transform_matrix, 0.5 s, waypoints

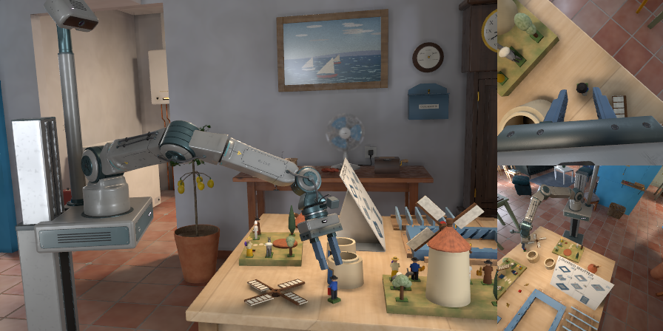R 721 -348 901, 23 -34 -91, -84 -54 -1, 41. Base. Camera 479 -1531 1347, 3 99 -15, 100 -4 -4
matrix: 0.487 -0.844 0.226 0.721 -0.771 -0.537 -0.343 -0.348 0.411 -0.007 -0.912 0.901; gripper: 0.041
base: 0.000 0.000 0.000

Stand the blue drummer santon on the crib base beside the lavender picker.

matrix: 0.480 -0.848 0.223 0.726 -0.775 -0.529 -0.345 -0.364 0.411 -0.007 -0.912 0.833
